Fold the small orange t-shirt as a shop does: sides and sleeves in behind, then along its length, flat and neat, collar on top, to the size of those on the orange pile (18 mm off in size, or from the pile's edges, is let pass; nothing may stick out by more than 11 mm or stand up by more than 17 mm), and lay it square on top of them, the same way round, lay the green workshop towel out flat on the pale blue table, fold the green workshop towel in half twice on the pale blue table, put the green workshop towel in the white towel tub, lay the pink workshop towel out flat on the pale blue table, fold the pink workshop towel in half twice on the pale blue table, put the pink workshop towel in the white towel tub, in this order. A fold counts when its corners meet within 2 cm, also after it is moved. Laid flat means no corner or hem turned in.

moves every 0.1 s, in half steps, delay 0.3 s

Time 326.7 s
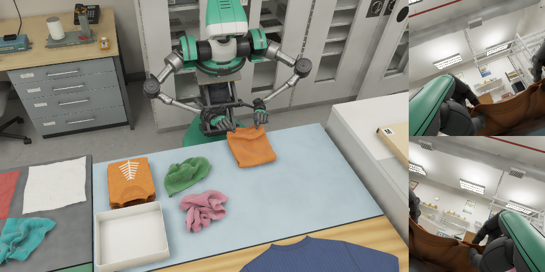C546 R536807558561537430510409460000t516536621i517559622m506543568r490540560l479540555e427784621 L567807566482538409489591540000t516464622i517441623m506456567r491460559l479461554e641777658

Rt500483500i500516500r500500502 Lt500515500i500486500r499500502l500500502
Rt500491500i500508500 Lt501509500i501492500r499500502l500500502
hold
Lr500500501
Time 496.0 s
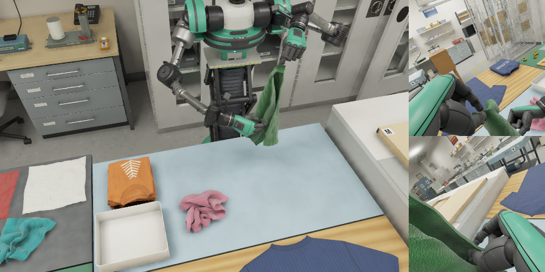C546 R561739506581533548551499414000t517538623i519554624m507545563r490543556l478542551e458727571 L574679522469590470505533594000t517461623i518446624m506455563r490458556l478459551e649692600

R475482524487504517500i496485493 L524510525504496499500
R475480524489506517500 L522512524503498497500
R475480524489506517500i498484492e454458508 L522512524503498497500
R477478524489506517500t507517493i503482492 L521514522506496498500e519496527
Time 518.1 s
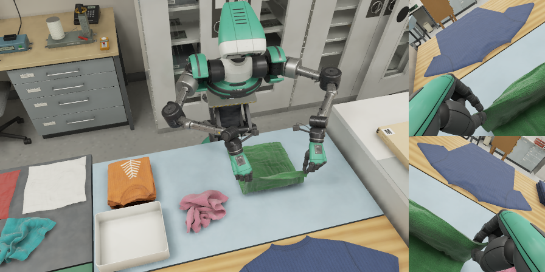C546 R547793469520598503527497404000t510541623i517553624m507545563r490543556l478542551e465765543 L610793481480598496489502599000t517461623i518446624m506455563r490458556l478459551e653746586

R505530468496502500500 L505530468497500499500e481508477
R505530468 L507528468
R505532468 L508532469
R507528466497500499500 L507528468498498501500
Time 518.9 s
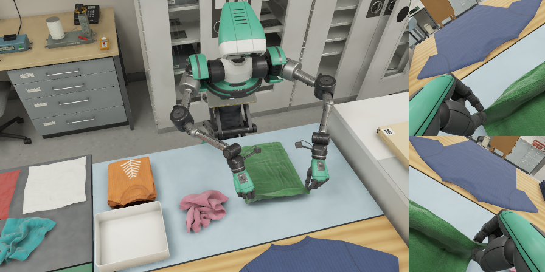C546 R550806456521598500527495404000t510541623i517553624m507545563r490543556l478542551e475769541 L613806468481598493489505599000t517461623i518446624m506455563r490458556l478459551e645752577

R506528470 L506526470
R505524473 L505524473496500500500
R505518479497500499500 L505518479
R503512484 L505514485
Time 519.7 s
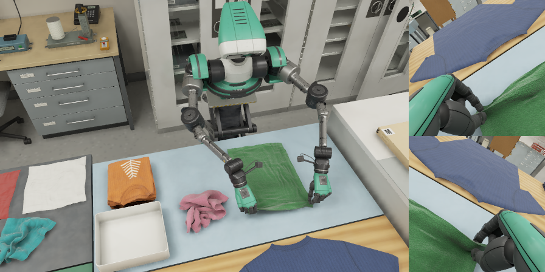C546 R552815446521598498527492404000t510541622i517553624m507545563r490543556l478542551e487769541 L615815458481598490489508599000t517461623i518446624m506455563r490458556l478459551e635759570

R500500500
hold
Rt506512496i502487495m500500502r500499502l500499501 Lt500486495i501513495m500500502r500500501l500500501
Rt505502500i500497499m500499503r500499504l501497503 Lt499496499i500503499m500502506r501503503l500501503
Rt504495502i498505501m500499509r500497507l501498507 L500498500t499503501i499496501m500500507r501503507l501502507
Rt505494502i498506501r500498507l500499504 Lt499504501i499494501m500501508r500501508l501501504
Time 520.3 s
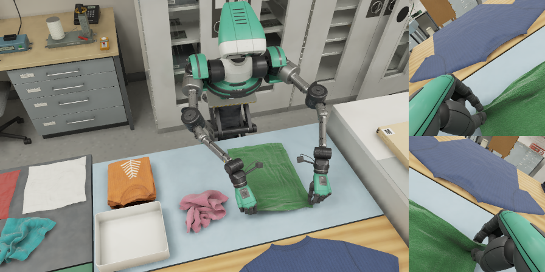C546 R552815446521598497526492404000t510541623i517553624m507545563r490543556l478542551e487769541 L615815458481598490489508599000t517461623i518446624m506455563r490458556l478459551e635759570

Rt505494501i498506500m500500503l500500503 Lt498504501i498494501r499499505
R500498500t501497500i499503500m500500502l500500502 Lt499502500i499498500m500501503r500499503l500500502
Ri500501500m500500502r500500502 Lm500500502l500501503
Rt499498500i500502500l500500502 Lt500502500i500499500r500500501
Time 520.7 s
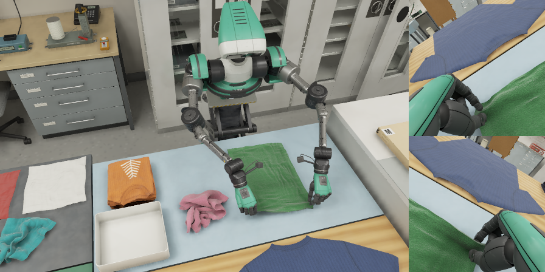C546 R552815446521598497526492404001t515536625i516559626m507544571r490540564l478539557e487769541 L615815458481598490489508599001t516465624i516441625m506456572r490460564l479460557e635759570

Rt500495500i500504500m500500502 Lt500505500i499495500
Rt500496500i499504500
hold
Rt500498500i500502500 Lt500502500
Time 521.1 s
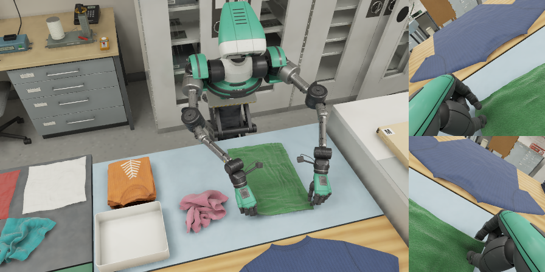C546 R552815446521598497526492404005t515533624i516561625m507544573r490540566l478539559e487769541 L615815458481598490489508599004t515467624i516440625m506457575r490460566l478461560e635759570

Rt500496500i500503500 Lt500504500i500496500
Rt500497500i500503500
hold
hold
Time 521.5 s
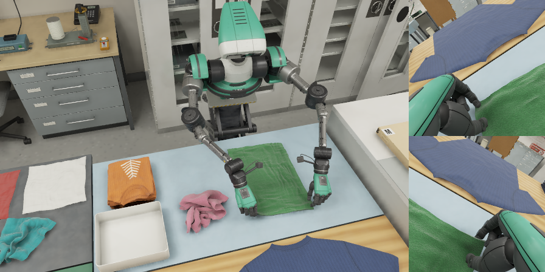C546 R552815446521598497526492404012t515528624i515565625m507544574r490540566l478539559e487769541 L615815458481598490489508599011t515472624i515435625m506456575r490460566l478461560e635759570

hold
R499496498 L502496499
R497492497t500499500i500501500 L503492497498500501500i500499500
R496486495497500499500 L506486493497500499500
R495484493i500501500 L506482493497500499500t501501500
R495480493497500499500t500499500 L504478494497500499500
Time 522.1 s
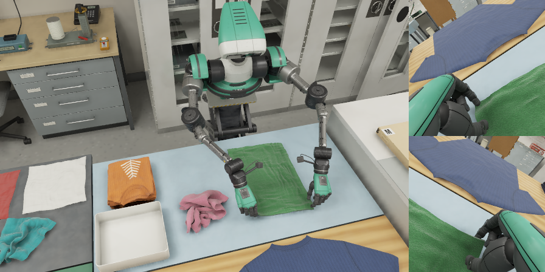C546 R552815445521598497526492404014t515526624i515567625m507544574r490540566l478539559e487769541 L615815458481598490489508599015t515474624i515432625m506457575r490460566l478461560e635758570

R498476494497498499500 L503476497t500501500
R499474496 L505474496496500501500
R499474496497500499500t500499500i500501500 L503472497i500499500
R499474498 L504472499497500499500
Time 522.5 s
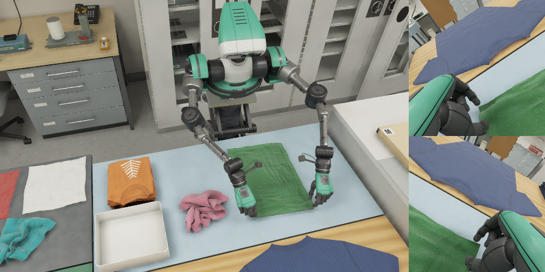C546 R551811444522598496526490404016t515525624i515568625m507544574r490540566l478539559e487768540 L616811456482598488489510599016t515475624i515432625m506457575r490460566l478461560e635757570

R497474499 L502472499
R500474500 L500476500
R500476500 L500478500498500501500t500501500e502484499
R502480499 L500482500
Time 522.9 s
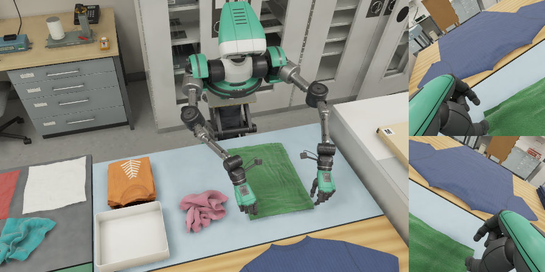C546 R551806443522597495526489404017t515525624i515569625m507544574r490540566l478539559e486766540 L617806456482597487489512599016t515475624i515431625m506457575r490460566l478461560e636755570

R500486500497500499500 L500484500
R501492502
R498498501
hold
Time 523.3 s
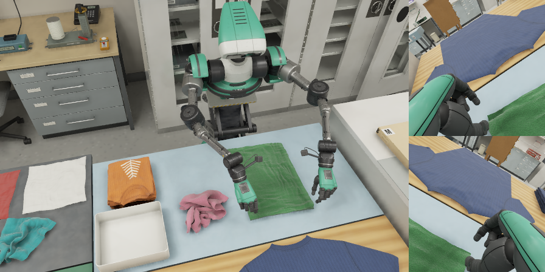C546 R551802443522597494526488404017t515525624i515569625m507544574r490540566l478539559e486764540 L617802456482597486489512599017t515476624i515431625m506457575r490460566l478461560e636753571

hold
hold
hold
hold
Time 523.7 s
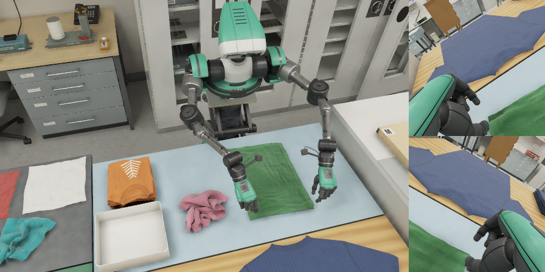C546 R550802443523597494526487404017t515524624i515569625m507544574r490540566l478539559e486764540 L617802456482597486489512599017t515476624i515431625m506457575r490460566l478461560e636753570

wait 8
R502502499503502501500 L497502499502498499500
R501506497503504501500t501501500 L495506498502496499500t500499500i499501500
R505512496503506503500t500505499i500495499m500499499r500500499l501500499 L492512495504494500500t500495499i500504499m500500499r500500499
R504516494503510503500t500502500i500498500m499499500r499500500l501500500 L491516493506494500500t500498500i500501500r500501500
R507520495506510504500t500505499i500495499m499500500 L488518490508492499500t500496499i500503499r500500499
R504524494508512504500t500500501i500500501 L488522490508490497500t501491498i501508498m500500497r500500498l501499498
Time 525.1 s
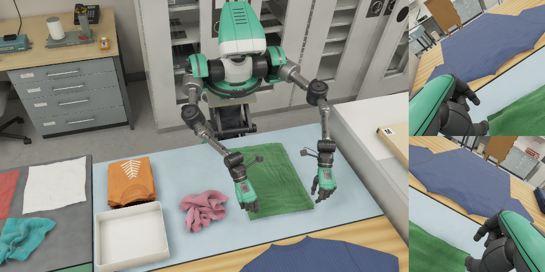C546 R551803442522597495524489404015t515526624i515568625m507544574r490540566l479539559e488764540 L616803455482598487487511599015t515474624i515432625m506457574r490460566l478461560e634753569

R504524494508512504500t500504499i500496499 L488524492508490497500t500501500i500499500m500500501r500499500l501500500
R505524496506512504500t500499500i500501500 L492526495508490499500t500496499i500504499m499500500r500499500l500500499
R505524496504512505500 L494524496506492500500t499504502i499497502m500500502r500500501l500500501
R504526499504510505500i499502501 L495524498504492499500t500497500i500503500m500499500
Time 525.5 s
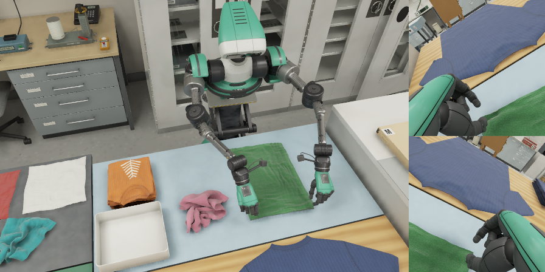C546 R552808441519598498517495402010t515529624i516565625m506544574r490540566l479539559e495763540 L614807453484598491481505598006t516468623i516437624m507457572r490460565l479461559e628755566

R502524499503508503500 L497524497503494497500t501489497i502511497m500500497r500500497l500500498
R502522499501506504500t500499501 L497522499503494497500t500503500i500498500m500500501r500500501l500500501
R500518500501506504500 L499518498r500500501l500500501
R500512500 L500512500502496499500m500500502
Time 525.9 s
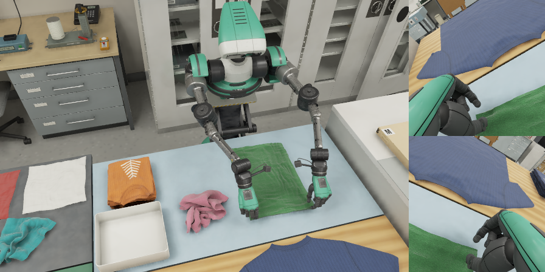C546 R552813441516599499510498401012t515528624i515566626m506544574r490540566l479539559e503762541 L613813453485599494476502597002t515466623i516440624m506456573r490460565l479461559e622757564

R500506500 Lt500503501
R501502502500502500500
hold
hold
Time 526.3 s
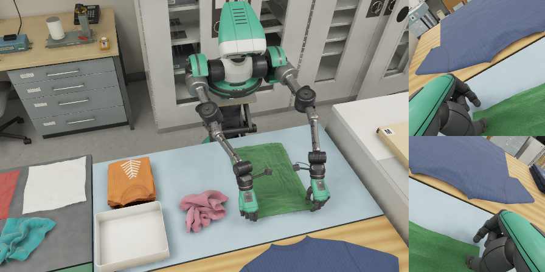C546 R552816441515599500507499400013t515527625i515566626m506544574r490540566l479539559e508762543 L613815452485599495473501596012t515472624i515434625m506457574r490460566l478461560e620758563

hold
R502500499 L500500500
R502502499 L500502500
R503502501 L498506501
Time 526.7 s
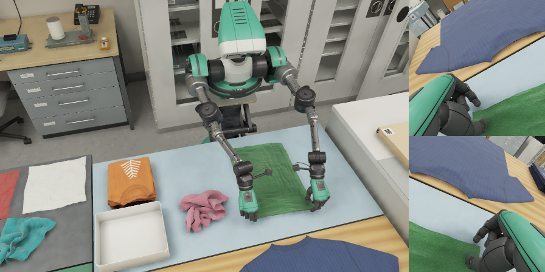C546 R552816441515599500506499400013t515527625i515566626m506544574r490540566l479539559e507762542 L613815452486599495473501596012t515473624i515434625m506457574r490460566l478461560e620758563

R500504500 L498506501
R498504501 L498506501
L498504501
R500502500 L500506500
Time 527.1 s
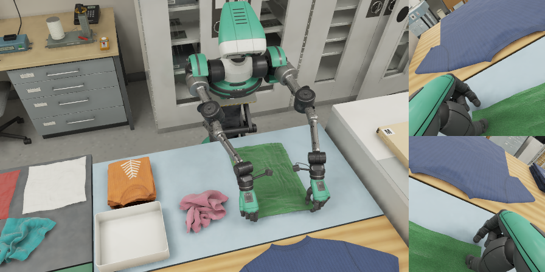C546 R553816441515599500507499400013t515527625i515566626m506544574r490540566l479539559e510761543 L613816452486599495473501596012t515473624i515434625m506457574r490460566l478461560e619759563

hold
R500502500 L500506500
R500504500 L500506500
hold
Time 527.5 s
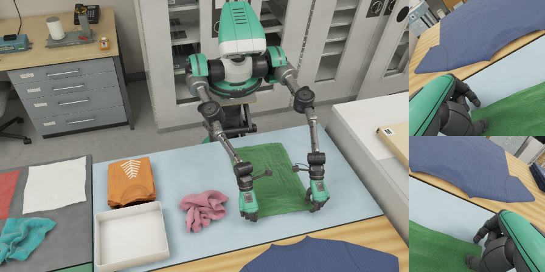C546 R552817441515599499507499400012t515528625i515566626m506544574r490540566l479539559e511761543 L613817452485599495473501596012t515472624i515434625m506457574r490460566l478461560e619759562

R502504499
R502506499t500504499i500495499 Lt501499500
Rt500510497i501489497m500500498r500501498l500500498 Lt501494499i500504499m500500499l500500499
Rt501515496i502485496m500500497r500500497 Lt500498500i499500500m499500500l501500500
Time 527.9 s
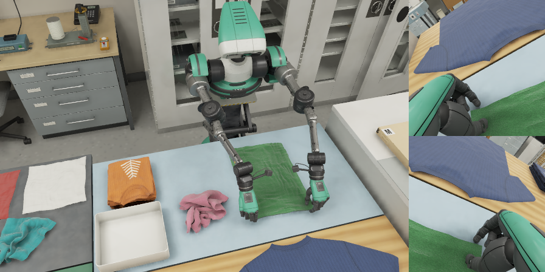C546 R552817441515599500507499400012t515528625i515566626m506544574r490540566l479539559e511761543 L613817452485599495473501596012t515472624i515434625m506457574r490460566l478461560e619759562

Rt501513496i502488496m500500497l501500497 Lt500497500i500501500m499500500
Rt501508498i501494498m500500497r500500497 Lt501490497i501508498m500500498r500500498l500500498
R500504500t500503499i500498499m500500497r500500497l501501498 L502506499t502482494i503517495m501500497r500500497l500500497
Rt500501500i500500501m500500497r500500497l500500498 Lt502482494i503517494m501500497r500500497
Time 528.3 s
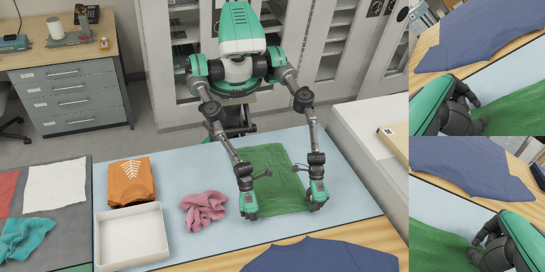C546 R553818441515599500507499400000t516538622i516555623m506544571r490540564l479539557e511761544 L612817452485599495473501596008t515469624i515435625m506457574r490460566l479461559e619759562

R500506500t500499501i500501501m500500497r500500497l500500498 Lt501489496i501510496m500500497r500500497l501499498
Rt500498501i500502501m500500497r500501498l500501498 L500504500t501493498i501507498m500500497r500500497l501499498
Rm500500499l500501499 Lt500497499i500504499m500500497r500500497l501499498
Rt499497501m500500501r500501501l500500501 L502506499t500499500i500502500m500500497r500500497l500500498
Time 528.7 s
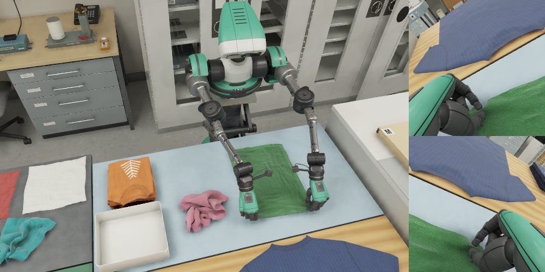C546 R553818441515599499507498400000t516538622i516557624m506544568r490540560l479540554e511761544 L612817452485599495473501596000t516460622i517443623m507456570r490460562l479460556e619759562

Ri499501501m500500503r500501502l501499502 Lt500501501i499500500m500500497l500500498
Rt499496502r500500502 Lt501497500i501504499m500500497r500499498l500500498
Rt499495502i499502501m500499503r500500502l501499502 Lt501496499m500500497l500499498
Rt499498501i500497499m500500505r500499505l500499504 Lt501491497i501510497m500499498
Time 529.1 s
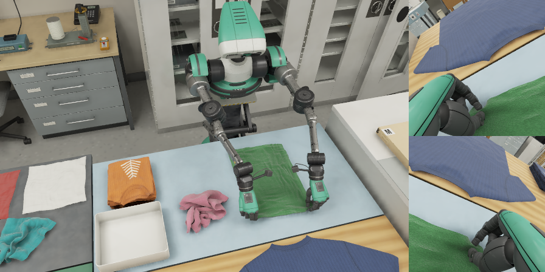C546 R553818441515599499507498400000t516538622i516558625m506544568r490541560l478540555e511761544 L612817452485599495473501596000t515461622i516443623m507456566r490460559l479460553e619759562

Rt500505499i501490497m500500503r500500502l500500502 Lt502486495i502514495r499499499
Rt501512496i503484494m500500498r500501498l500501499 Li502515494m500499499
Rt501516493i503482492r500500497 Lt502485494i503515494r499499499
Rt501516493i503482492m500500497r500500497l501501498 L502508499r500499499
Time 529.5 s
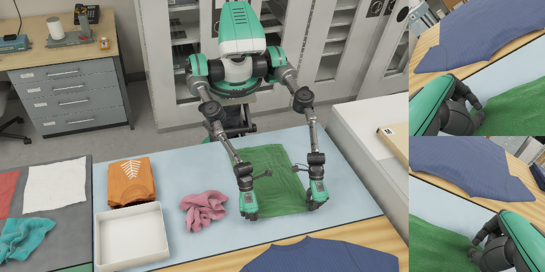C546 R553817441515599499507498400000t516538623i516557625m506544573r490540564l479539558e511761544 L612817452485599495473501596000t515460622i516444624m507455563r490459557l479459552e619759562

Rt501516494m500500497r500500497l501501498
R500506500m500500497l500501498 Lr500499499
Rm500500497r500501497l500500498 L500506500
Rm500500497l500500498
Rm500500497r500501498l500501498
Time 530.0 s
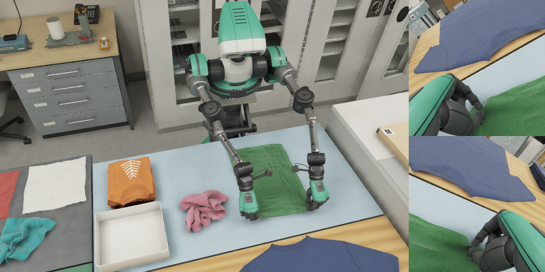C546 R553818441515599499507498400000t516539623i516555624m506544568r490541560l479541555e511761544 L612817452485599495473501596000t516459622i517444624m507455563r490457556l478459551e618760562

Rr499501498l500501498
Rm500501498
Rr500501499
hold
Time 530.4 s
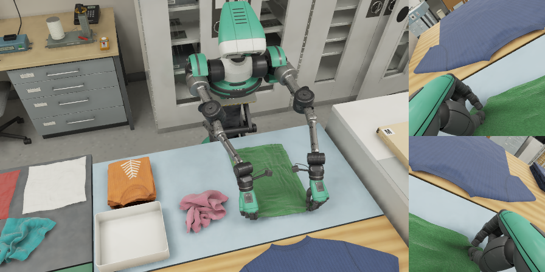C546 R553818441515599500507499400000t516540623i516555624m506544564r490542557l478542552e511761544 L612817452485599495473501596000t516459622i517444624m507455563r490457556l478459551e619759562

R499498498500498500500e481506494 L500500500500500500500
R500490500499496498500e457510488 L501492502
R499478503499494496500e436510483 L500480506497500499500
R497468510497494497500i503482492e432508484 L498468511496502500500i502516493
R495460517497494497500e434504488 L498460518
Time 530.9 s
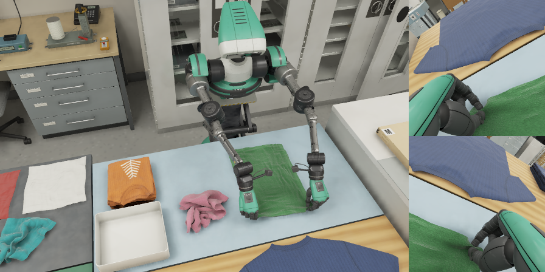C546 R553817441515599500508498400000t516540623i516555624m506545563r490543556l478542551e507762542 L612817452485599495473501596000t516459622i517444624m507455563r490457556l478459551e620759563

R497456520497494497500e440500492 L498456522497504503500t501485494
R494458524e442498494 L496460525
R493462528499496498500e443498495 L497462527499504503500
R493462528499496498500 L495462527498504501500
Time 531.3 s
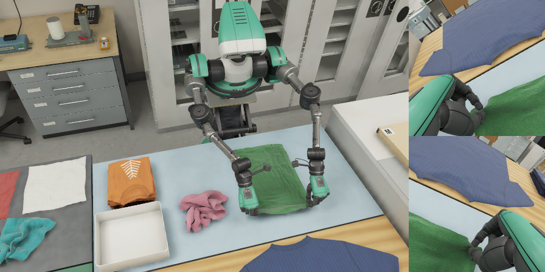C546 R552810443517599498512496401000t516540623i516555624m506545563r490543556l478542551e494763540 L612810455485599493475504597000t516459622i518444624m507455563r490457556l478459551e628754566

R493460528499494498500 L496462529498504501500
R494462530 L492462531499504503500
R494464530501496497500 L494464530
R494464530 L494464530501504502500
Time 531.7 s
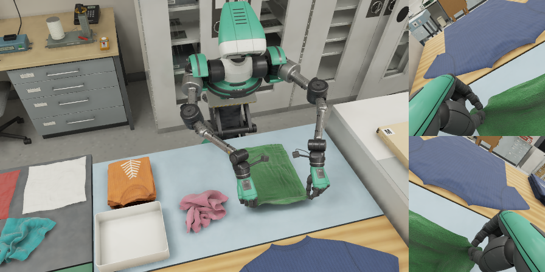C546 R551802449518598498514495401000t516540623i516555624m506545563r490543556l478542551e484763540 L611802461485598491477505597000t516459622i518444624m507455563r490457556l478459551e637750571

R492464531 L494466530
R495464532500498500500 L493464532501504502500
R493466534500496500500 L493466534
R493468534501496497500 L493468534501502502500
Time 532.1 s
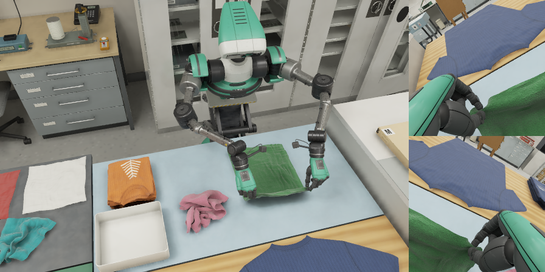C546 R550795455519598498516495401000t516540623i516555624m506545563r490543556l478542551e477762540 L610795467483598491479505598000t516459622i518444624m507455563r490457556l478459551e642746575

R493468534 L493468534501502502500e522482524
R493470534 L493470534e520480525
R492472537500498500500 L494472536500502500500
R492474537 L492474537500502500500
